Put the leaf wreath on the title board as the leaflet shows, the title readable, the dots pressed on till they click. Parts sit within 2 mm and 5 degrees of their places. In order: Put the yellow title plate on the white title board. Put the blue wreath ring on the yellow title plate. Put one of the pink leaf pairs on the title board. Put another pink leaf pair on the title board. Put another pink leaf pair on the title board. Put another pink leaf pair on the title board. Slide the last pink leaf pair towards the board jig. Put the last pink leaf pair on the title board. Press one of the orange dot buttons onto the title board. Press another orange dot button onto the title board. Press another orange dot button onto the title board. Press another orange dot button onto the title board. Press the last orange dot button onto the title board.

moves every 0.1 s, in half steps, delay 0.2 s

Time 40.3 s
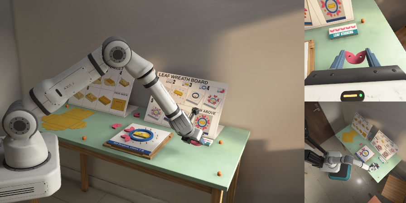C520 R554656556544567560580500440054e468545508

R423500578499492501500
R424500577500492503500
R423500578501492501500
R424500580500492500500
R423500578500492500500
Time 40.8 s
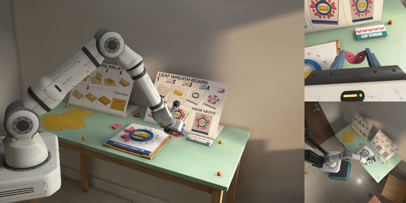C520 R535656576540567562584501446054e460540519

R423500578500492500500
R424502577501492501500
R428506575501492501500
R437514567500492500500
R447520554500494500500
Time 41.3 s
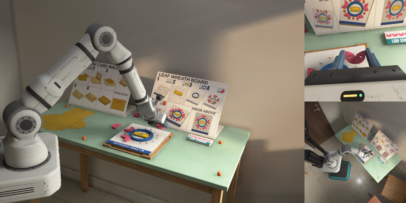C520 R515656597536567565587501451054e451538531

R463522537500496500500
R476520524500496500500
R489512511
hold
hold
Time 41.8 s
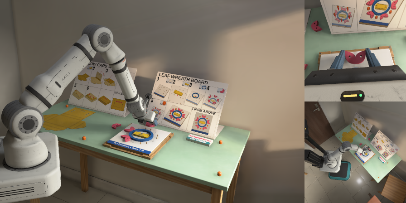C520 R505661608533567566589501455054e449541538

hold
R500500500
R497502497
R496504493501496501500
R496506490501494501500
R497506492500492500500
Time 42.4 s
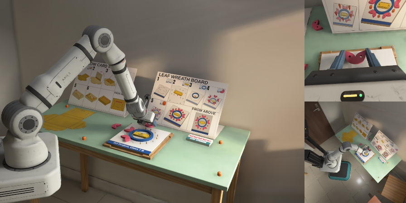C520 R505662607533567566590501455054e449541538

R499506496
R500508497500496500500
R500510500
R500510500
R500510500
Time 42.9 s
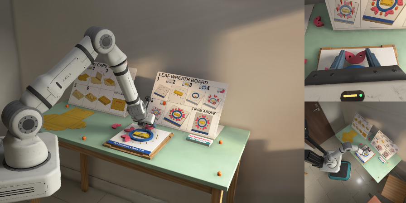C520 R504663606529567568592501460054e451542537

R500514500
R500512500
hold
R500502500500500500500
hold
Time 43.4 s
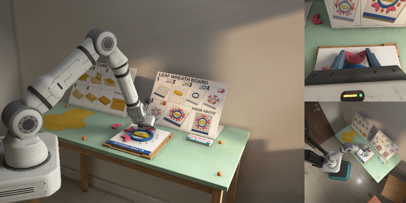C520 R504666606529567568592501460054e452545538

hold
R500502500500500500515
hold
hold
hold
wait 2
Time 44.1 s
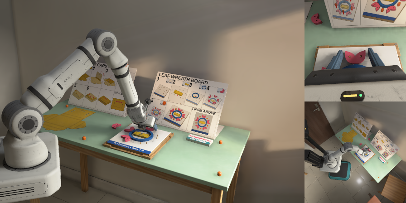C520 R504666606529567569592501460069e452545538

R499488499
R497470500500498500500
R489458503500490500500
R476460507500478500500
R462472510499468501500
R453480513497464500500
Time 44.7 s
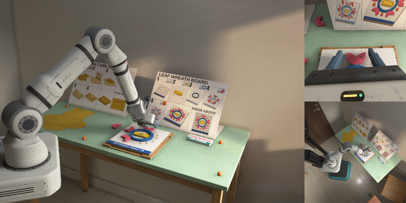C520 R503661606526567570593501464069e450540535

R449486514497462500500
R448488516497460500500
R446492515497460500500
R445496516497460500500
R445498516499460501500
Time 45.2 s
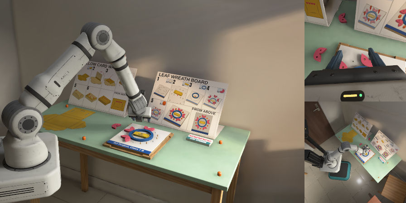C520 R490656610502569573600500497069e448538535

R446500515499460501500
R446502515499460499500
R445502516499460499500
R445506516499460499500
R448510513497460500500
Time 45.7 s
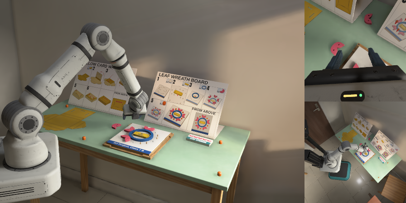C520 R476656614478570568595500531069e447540538

R451516513499462499500
R456518513499466499500
R466520509499472499500
R475516506499478499500
R486512503500486500500
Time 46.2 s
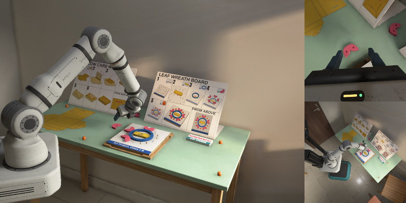C520 R465659617459571557581500558069e447544543

hold
R499500501500498500500
hold
hold
R489516509
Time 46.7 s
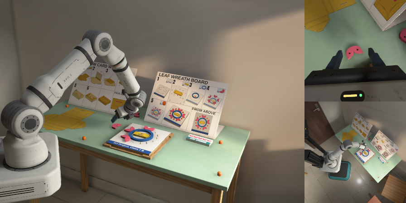C520 R461662618453572552574500567069e447547546

R479532513500498500500
R480538511
R493532504500498500500
R500524500
R500520500
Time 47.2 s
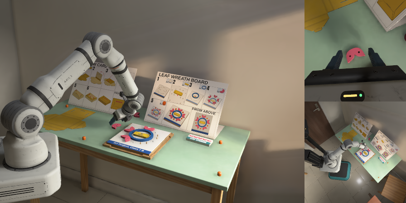C520 R458668620453572551573500568069e447551549

R500512500
hold
hold
hold
R500498500500500500478
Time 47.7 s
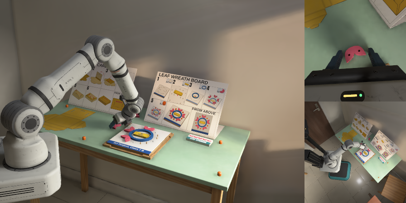C520 R458671620453572551573500568069e448553550

hold
hold
hold
hold
hold
R500488500
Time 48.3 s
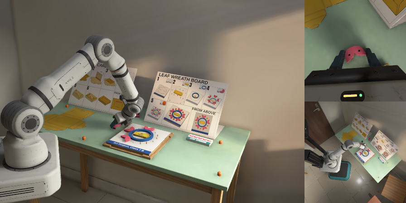C520 R458671620453572551573500568056e448553550

R500470497
R507450487500508500500
R521438470500520500500
R536442449500530500500
R549456433499534501500
R557472422499536501500
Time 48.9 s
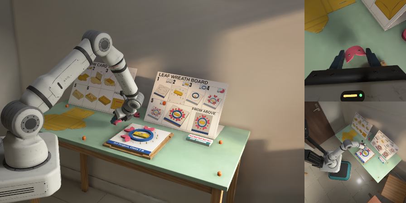C520 R461661616458572555579500561056e446542542

R559486418500538500500
R560496416500538500500
R560500416500538500500
R563502416500538500500
R562500415499538499500
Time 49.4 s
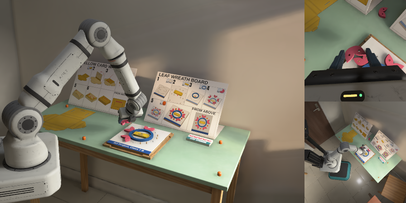C520 R476656596477572566595500532056e449534527

R560502416499536499500
R559506418500536500500
R553514426500534500500
R545520437500530500500
R534522455499524499500
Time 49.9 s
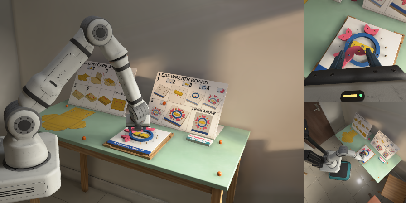C520 R490656576498572570600500503056e452531517

R522522469499516499500
R513516482500510500500
hold
hold
hold
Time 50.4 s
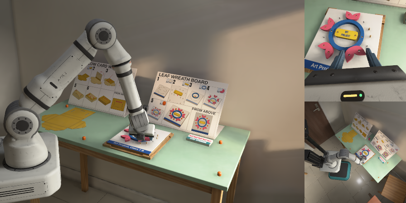C520 R498661565511571569599500484056e456534512

hold
R501506499499500499500
R500512497
R499514499
R499514499
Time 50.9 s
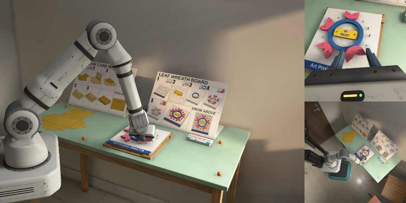C520 R498662565512572569599499484056e457534512

R500514500
R501518501
hold
R500504500
hold
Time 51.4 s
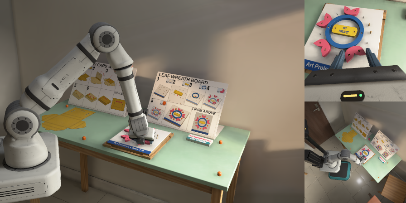C520 R498666565512572569599500484056e459537513

hold
R500502500499500499513
hold
hold
hold
R499488501
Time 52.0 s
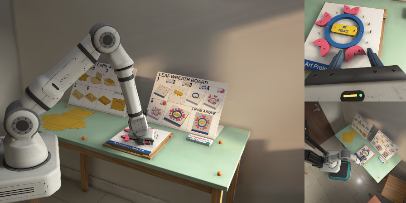C520 R498666565512572568599499484069e459537513

R500468503
R496454521
R489454551501500501500
R486464582
R484476599503500500500
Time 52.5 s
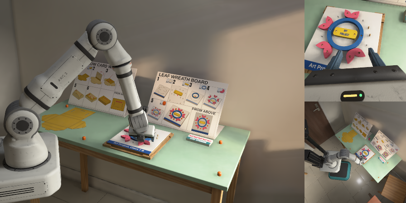C520 R497660567512572568599499484069e453532514

R481488608
R480496609503500500500
R481498610503498500500
R481498608
R480500609504500499500
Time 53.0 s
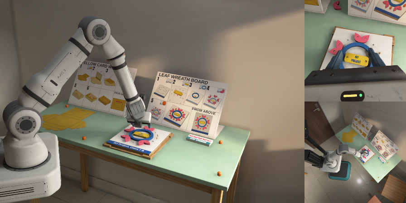C520 R494656591512571569599500484069e448532525

R481500610
R482500609503500500500
R482498609503500500500
R480500609504500499500
R480502609
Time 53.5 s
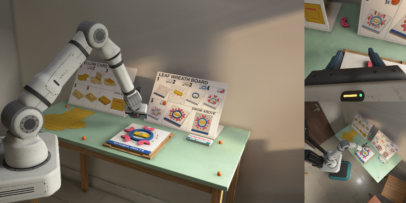C520 R488656622511569571599500484069e442540543

R482508603503500500500
R485518592503498500500
R489526571
R492528548503500500500
R496522527
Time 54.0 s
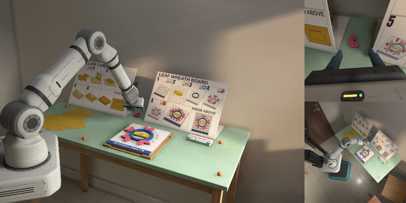C520 R484658646511568573599500485069e440548554

hold
R500502503
hold
hold
R502506516500500500473
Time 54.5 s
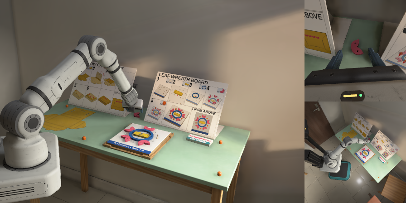C520 R483662653511567573599500485069e439554558

R503514531500502500500
R505522541
R505522538501502499500
R504520530
R502522521
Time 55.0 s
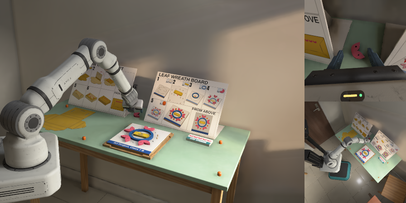C520 R484665659512567573599500484056e440560562

R502522513
R501520507
R500512503
hold
hold
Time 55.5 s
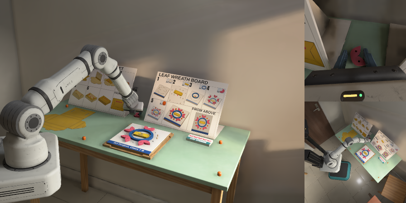C520 R484671663513567573599500484042e440566565

hold
R500500500500500500480
hold
hold
hold
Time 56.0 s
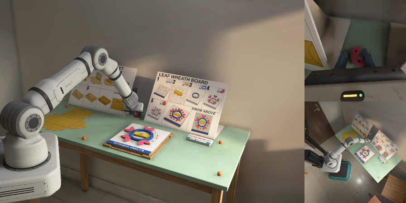C520 R484671663513567573599500484035e440566565

hold
hold
R500498497
R497490483
R493482462
R488484441500488500500
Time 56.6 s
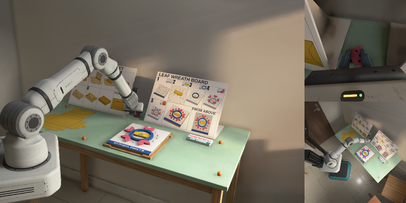C520 R484671662513567573599500484026e440565564

R485494424499476501500
R488502421499470501500
R487504428499472501500
R488512446499480501500
R493516465500490500500
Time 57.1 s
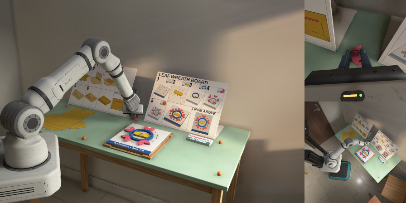C520 R481669645500567574600500501026e444556556

R497514483500496500500
hold
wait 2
R499504499499500501540
R499504499499500501540
R500504500499500501540
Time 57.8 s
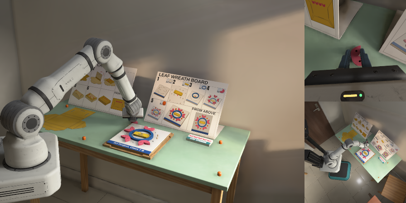C520 R480671640496567575600500506025e446556554

R500502500500502500539
hold
R500498500500500500500
hold
R500500500
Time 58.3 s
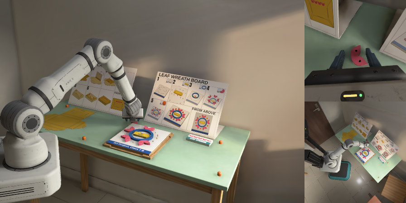C520 R480671640496567574600500505060e446556555

R499490499
R499470499499502501500
R500460500496510501500
R500468500489520503500
R500480500484530504500
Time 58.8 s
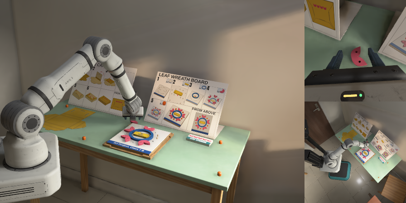C520 R480667640496567574600501505068e446554554

R501482499484534504500
R500482497486538506500
R501480499487540504500
R501482499489540503500
R501480499492538500500
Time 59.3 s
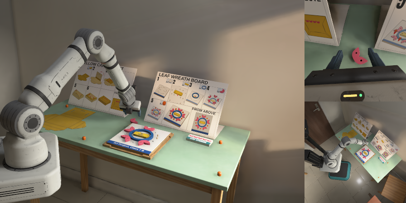C520 R480662640515577563596504473068e436545554

R501482499493540499500
R501482499493540499500
R501484499496540499500
R503484497500538497500
R506490497501538496500
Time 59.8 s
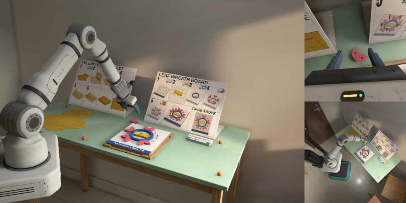C520 R481657640534580549581501441068e428542555

R506502497500536494500
R504512499500536494500
R504516499500536494500
R501514499503536494500
R501514499504536493500
